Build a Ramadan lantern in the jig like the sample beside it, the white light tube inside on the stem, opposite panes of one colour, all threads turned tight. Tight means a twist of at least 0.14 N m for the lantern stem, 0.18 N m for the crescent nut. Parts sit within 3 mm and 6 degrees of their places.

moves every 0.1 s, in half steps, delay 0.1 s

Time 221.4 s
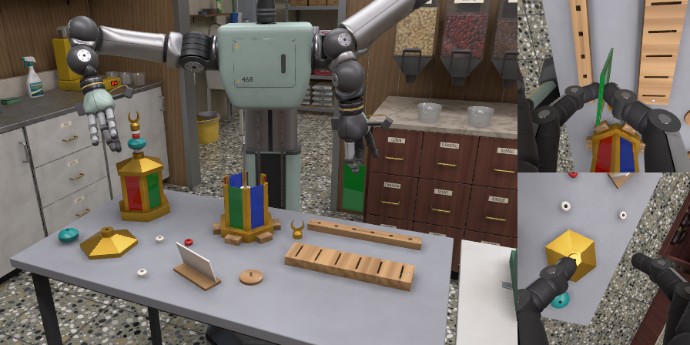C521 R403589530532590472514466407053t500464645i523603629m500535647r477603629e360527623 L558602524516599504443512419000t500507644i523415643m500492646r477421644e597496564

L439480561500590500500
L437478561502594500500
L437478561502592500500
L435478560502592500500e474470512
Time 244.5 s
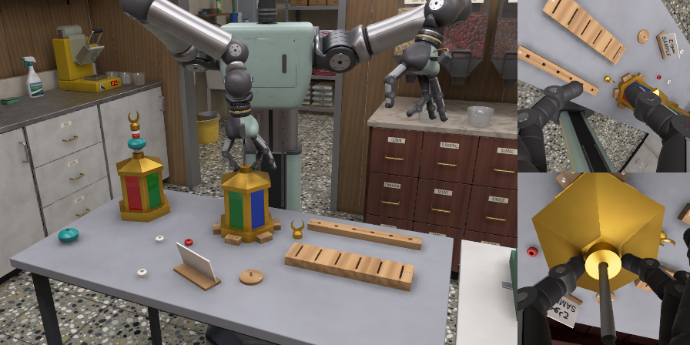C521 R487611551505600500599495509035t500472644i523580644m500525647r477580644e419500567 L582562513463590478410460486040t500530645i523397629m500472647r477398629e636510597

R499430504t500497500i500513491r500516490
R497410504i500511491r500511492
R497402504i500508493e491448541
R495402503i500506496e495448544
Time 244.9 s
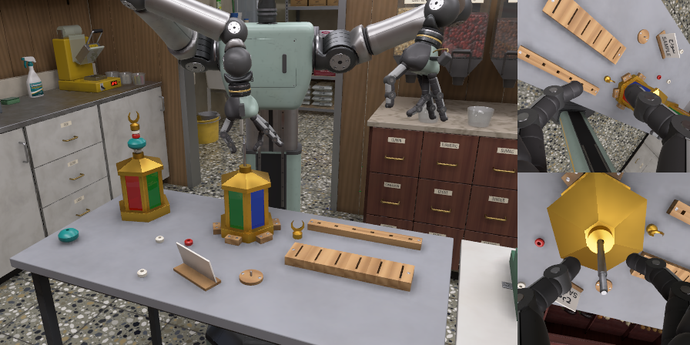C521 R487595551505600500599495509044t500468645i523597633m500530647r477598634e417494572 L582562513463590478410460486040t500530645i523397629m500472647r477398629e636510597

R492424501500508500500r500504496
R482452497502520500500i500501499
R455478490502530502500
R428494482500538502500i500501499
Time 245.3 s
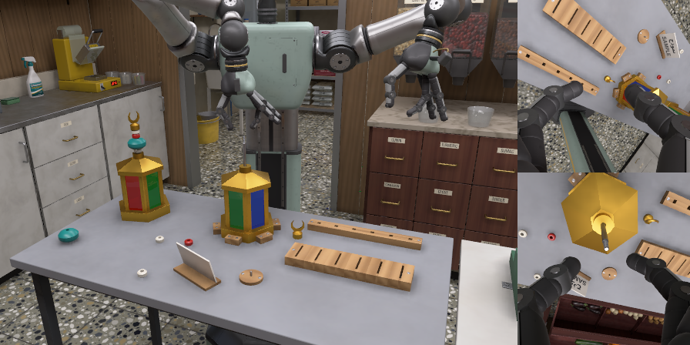C521 R482581550505600500600495496044t500468645i523601630m500530647r477598633e412486581 L582562513463590478410460486040t500530645i523397629m500472647r477398629e636510597

R405510476500550500500e440518522
R391524474500560500500
R398550477500564502500
R416576480502564502500r500504496
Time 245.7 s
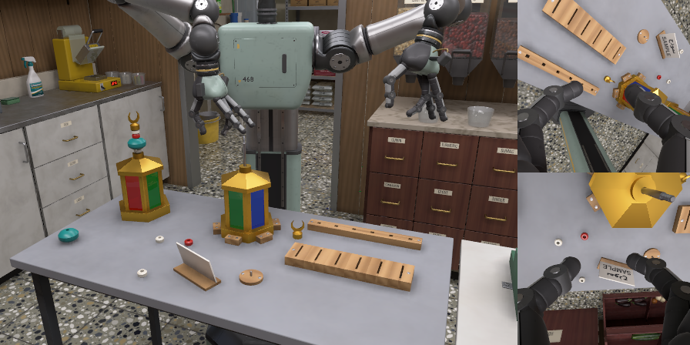C521 R464584545504600498592496461044t500468645i523603629m500530647r477597634e400490585 L581562513463590478410460486040t500530645i523397629m500472647r477398629e636510597

R430596482502562502500e466558482
R440604484502560502500e473558479
R443604487500558502500e475562480
R441606488500560502500e475568482
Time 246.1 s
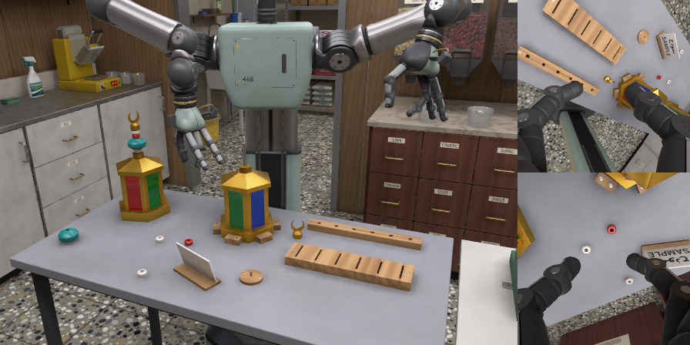C521 R449606540502600499564498423044t500468645i523603629m500530647r477597634e392502582 L582562513463590478410460486040t500530645i523397629m500472647r477398629e636510597

R441606486500560500500r500504497e470584485
R439606486500558500500e469590489
R439606486500558500500e470594495
R441604486500558500500r500504496e476592498
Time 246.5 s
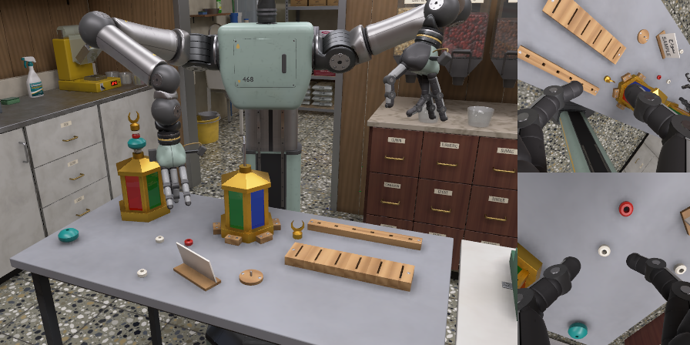C521 R436629537500600499524499403044t500468645i523603629m500530647r477599632e385519579 L581562513463590478410460486040t500530645i523397629m500472647r477398629e636510597

R447596487500554500500e484576499
R455582489500546500500r500504497e485572504
R471564493500530500500r500503498e494560501
R486544500r500503497
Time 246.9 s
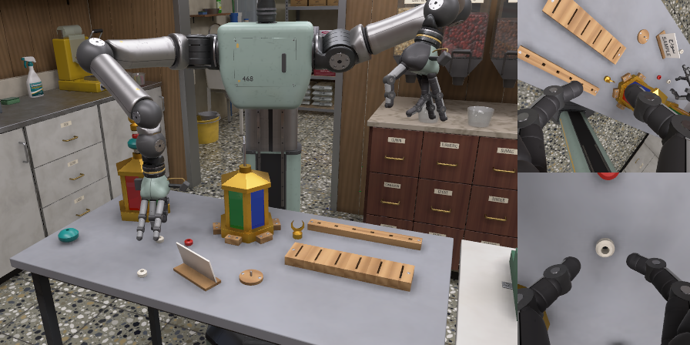C521 R426649534500600501487501401044t500468645i523603629m500530647r477601631e381536579 L581561513463590478410460486040t500530645i523397629m500472647r477398629e636509597

R498522502
R500502500498500500500r500502498
hold
hold
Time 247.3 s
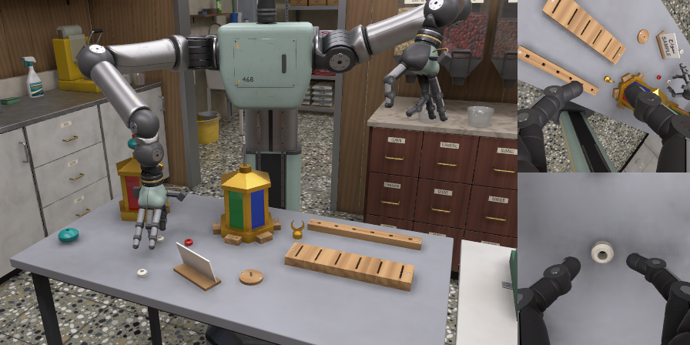C521 R425654534500600500484500401044t500468645i523603629m500530647r477600631e381541579 L581562513463590478410460486040t500530645i523397629m500472647r477398629e636510597

R501510504t500501500m500498500r500502498
R503520505t500504500m500495500
R503522505m500495500
R502514502t500504500m500495500
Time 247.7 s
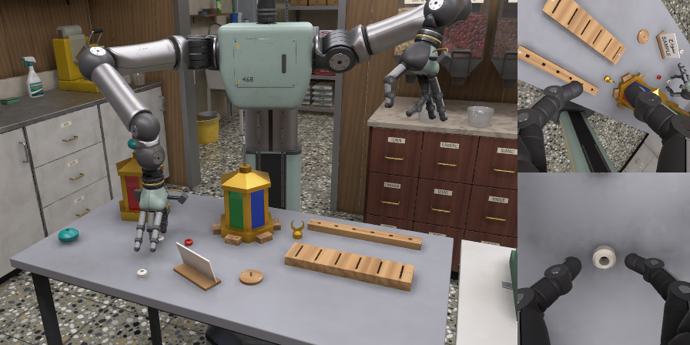C521 R425656534500600500485500401040t500470645i523603629m500527647r477600631e381542579 L581562513463590478410460486040t500530645i523397629m500472647r477398629e636510597

R500508502t500504500m500495500
Rt500504500m500495500
Rt500504500m500495500
Rt500504500m500495500
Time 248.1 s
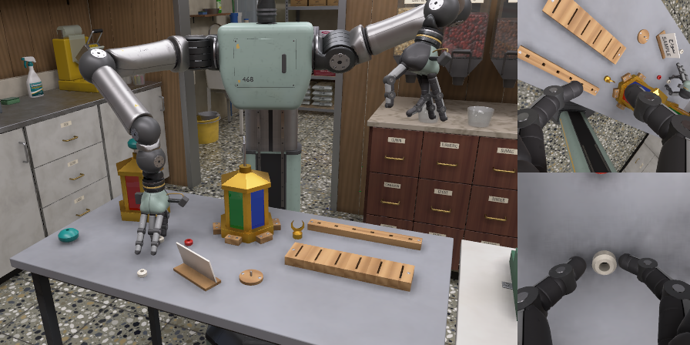C521 R425658534500600500485500401029t500474645i523603629m500521647r477600632e382544579 L581562513463590478410460486040t500530645i523397629m500472647r477398629e636510597

Rt500504500m500495500
Rt500504500m500495500
Rt500504500m500495500
Rt500499500m500499499
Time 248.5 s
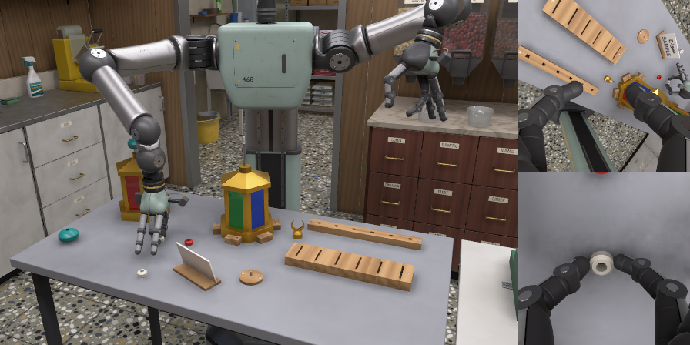C521 R425658534500600500485500401021t500478645i523603629m500516647r477600632e382544579 L581562513463590478410460486040t500530645i523397629m500472647r477398629e636510597

Rt500504499i500498502m500492497r500502498
Rt500509497i500494505m500485494r500498501
Rt500513495i500494505m500481492r500495504
Ri500494505m500483493r500494505
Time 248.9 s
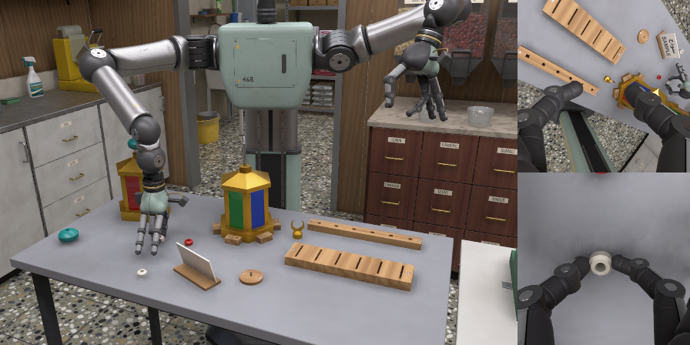C521 R425658534500600500485500401018t500478645i523599632m500514646r477597634e381544579 L581562513463590478410460486040t500530645i523397629m500472647r477398629e636510597

R500496502t500513496i500494505m500482493r500496503
R500488502i500494505r500497502
R502474502i500493505m500482492
R509450506500494500500r500498501
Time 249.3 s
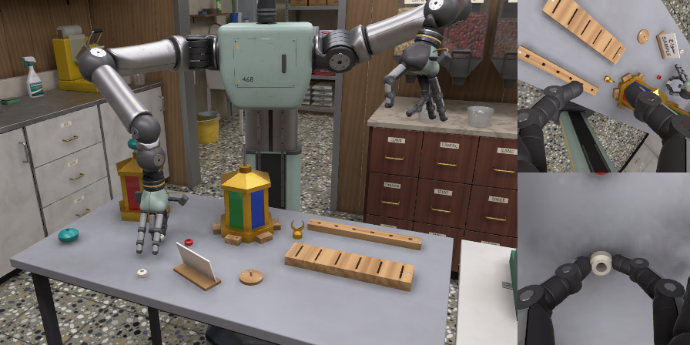C521 R425657534500600500485500401017t500480644i523593637m500514646r477590639e381543579 L581562513463590478410460486040t500530645i523397629m500472647r477398629e636510597

R521426510500488500500r500497502e504456499
R538404512500482502500i500497502r500496502
R552392517500474502500
R556388517500472500500
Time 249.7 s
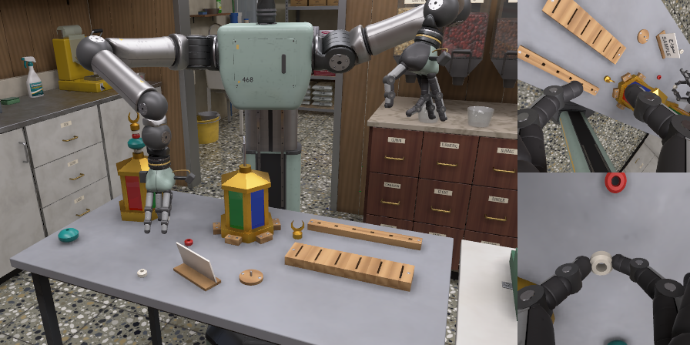C521 R432639536500600499495499400017t500480644i523588641m500514646r477586641e381535580 L581562513463590478410460486040t500530645i523397629m500472647r477398629e636510597

R556388517502472500500r500496502e519434493
R554390517502472500500e534416491
R554388517502472500500r500495502e537408498
R554390519502472500500e540408505
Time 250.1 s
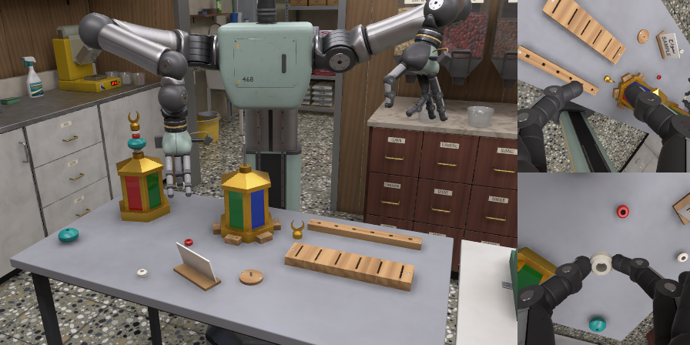C521 R444615539500600500517500401017t500480644i523587641m500514646r477583643e385520579 L581562513463590478410460486040t500530645i523397629m500472647r477398629e636510597

R556388517500470500500r500496501e543410509
R556390517500472500500e548408516
R560394520502472500500e550418516
R573410524502470500500e556438505
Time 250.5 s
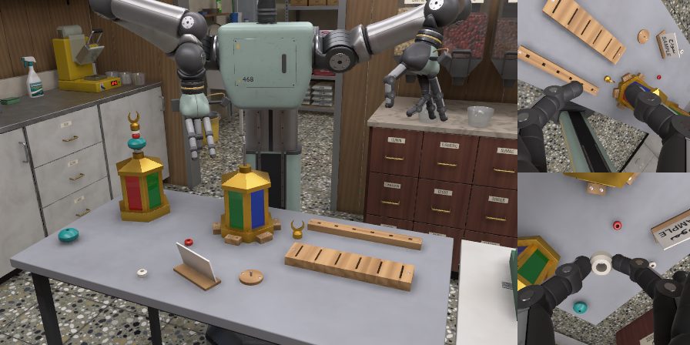C521 R458588543499600500540500408017t500480644i523587642m500514646r477578645e397495583 L581562513463590478410460486040t500530645i523397629m500472647r477398629e636510597

R591432525500468498500e564454492
R601462527500470498500
R601484529500474500500
R581500526500480500500
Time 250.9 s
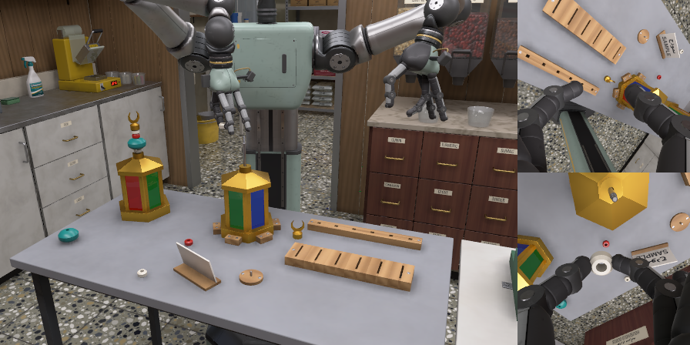C521 R477579548500600500558500418017t500480644i523587642m500514646r477578645e408488581 L582562513463590478410460486040t500530645i523397629m500472647r477398629e636510597

R552510517500486500500
R523524510500492498500
R503530505500494498500
R495522503
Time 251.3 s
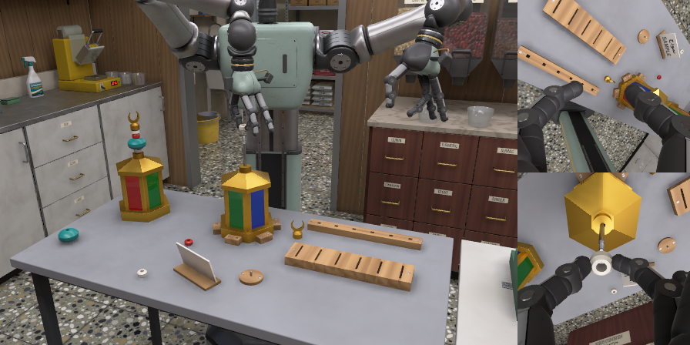C521 R487582551500600500565500424017t500480644i523587642m500514646r477578645e418488576 L582562513463590478410460486040t500530645i523397629m500472647r477398629e636510597

Re502500498
hold
hold
hold
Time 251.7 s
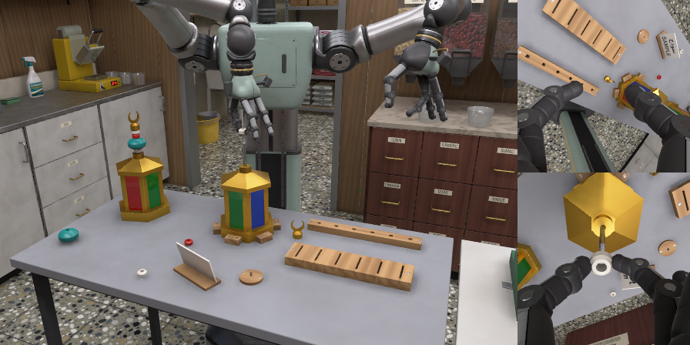C521 R487584551500600500566500425017t500480644i523587642m500514646r477578645e418489575 L581562513463590478410460486040t500530645i523397629m500472647r477398629e636510597

hold
hold
hold
hold
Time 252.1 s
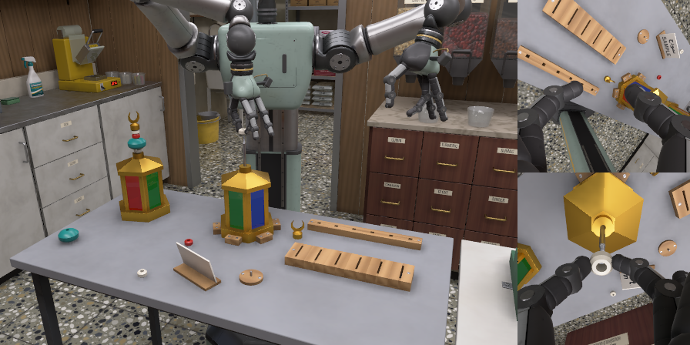C521 R487584551500600500566500425017t500480644i523587642m500514646r477578645e418489575 L581562513463590478410460486040t500530645i523397629m500472647r477398629e636510597

R497500504
hold
R496498501
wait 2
R501510504498500498500
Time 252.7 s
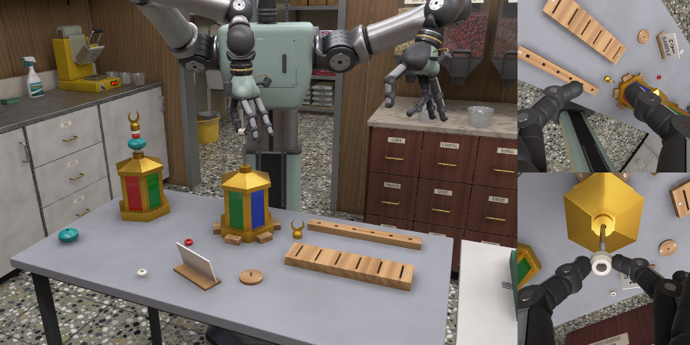C521 R486584551500600500566500425017t500480644i523587642m500514646r477578645e418489575 L581562513463590478410460486040t500530645i523397629m500472647r477398629e636510597

R503522505496500497500
R501532504
R499538504
R500546502
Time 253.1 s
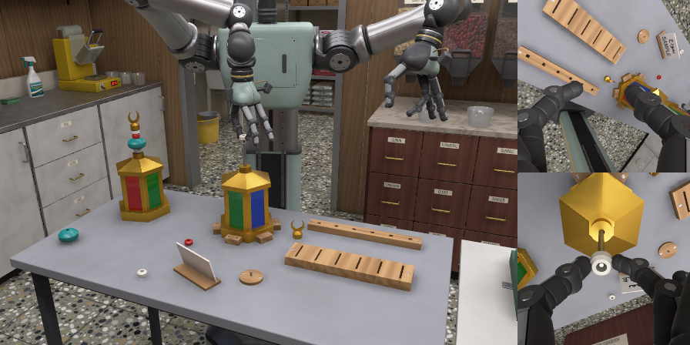C521 R487590551501600499566498425017t500480644i523587642m500514646r477578645e417491573 L582562513463590478410460486040t500530645i523397629m500472647r477398629e636510597

R498552502e508526479
R497560504e510530477
R498562502e510534475
R498548502e507528481
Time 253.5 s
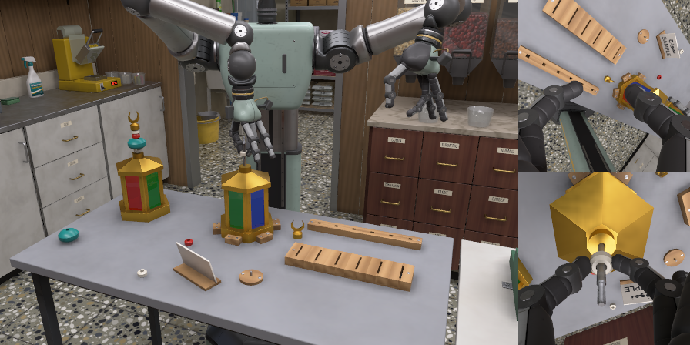C521 R487602551501600499566499425017t500480644i523587642m500514646r477578645e419497569 L582562513463590478410460486040t500530645i523397629m500472647r477398629e636510597

R498528502
R497512504
hold
hold
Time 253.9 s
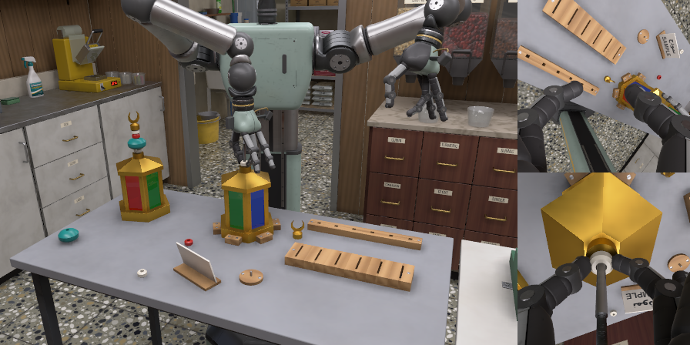C521 R487608551501600499566498425017t500480644i523587642m500514646r477578645e420501566 L582562513463590478410460486040t500530645i523397629m500472647r477398629e636510597

hold
Rt500506498m500491497
Rt500501500m500499500
Rt500499500m500501500
R498500502t500499500
Rt500499500
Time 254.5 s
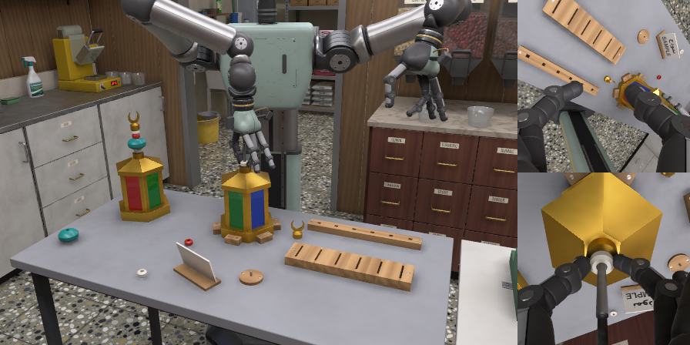C521 R487608551501600499566498425020t500479645i523587642m500516647r477578645e420501566 L582562513463590478410460486040t500530645i523397629m500472647r477398629e636510597

R498496502t500499500i500501499m500501500r500502499
R498478502t500495500i500503498m500506500r500505498
R499454504t500490500i500509494m500512500r500514493
R499430504t500488500i500510493m500513500r500514492
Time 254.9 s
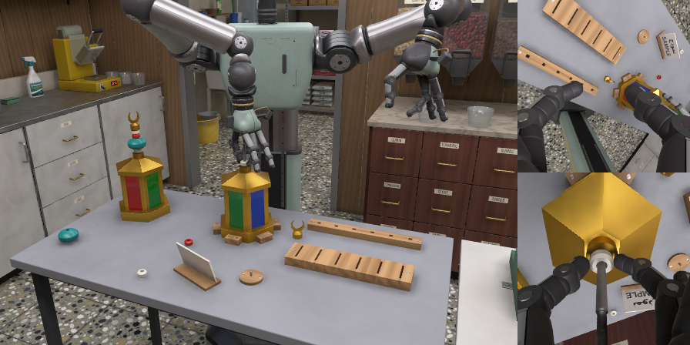C521 R487606551501600499566498425024t500477645i523587641m500518647r477580644e420501567 L582562513463590478410460486040t500530645i523397629m500472647r477398629e636510597

R497414504t500488500i500511492m500513500r500513491e490454533
R495414503t500488500i500508493m500511500r500511492e492454535
R493430503500502500500t500488500i500504496m500511500e491464529
R474468500500510500500t500487500i500504496m500512500
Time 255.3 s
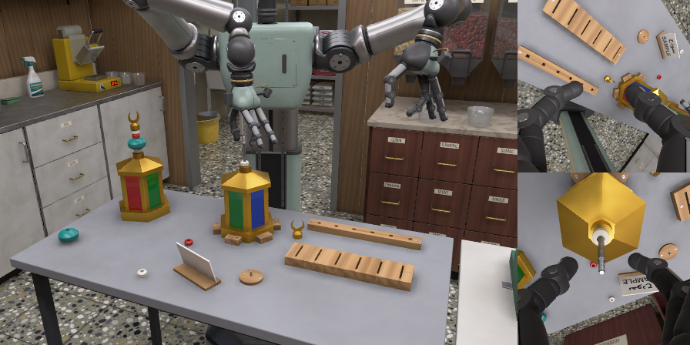C521 R487589551501600498566498425052t500464645i523598633m500533647r477596634e417492573 L581562513463590478410460486040t500530645i523397629m500472647r477398629e636510597

R450504496500518500500t500489500i500503498m500511500r500504497
R420532493500526500500t500493500i500505495
R396546493500534500500t500497500i500504496
R386552493500540498500t500500499i500503497e417540527
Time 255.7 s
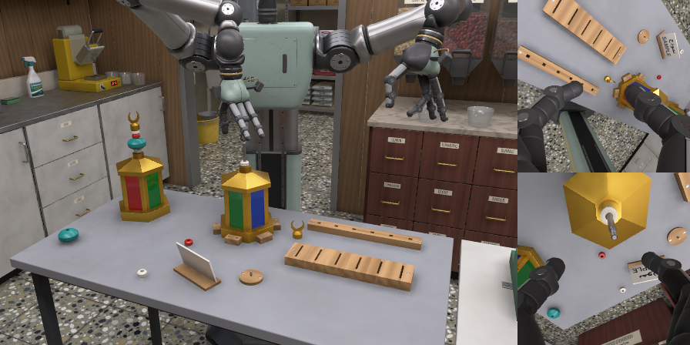C521 R477588550501600498556498417076t500451645i523600632m500546647r477602629e408492577 L582562513463590478410460486040t500530645i523397629m500472647r477398629e636510597

R386552493500540500500t500501500
R386550493500540500500
R382550493500540500500
R382548491500540500500e432544545
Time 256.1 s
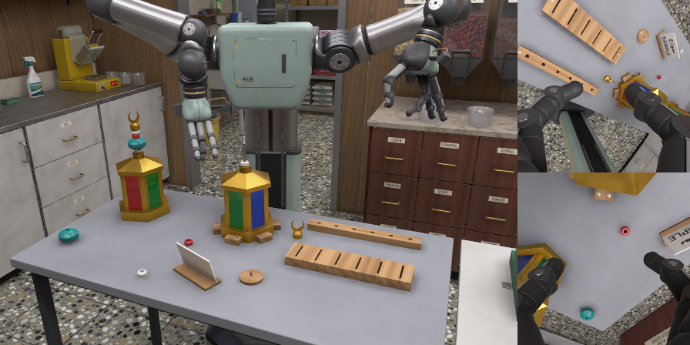C521 R452599548501600498529498404078t500452645i523602629m500547647r477603629e390502584 L581562513463590478410460486040t500530645i523397629m500472647r477398629e636510597

R380546490500540502500e439540549
R380542490498540502500e445540550
R380540490498540500500e451540551
R380542490500540500500
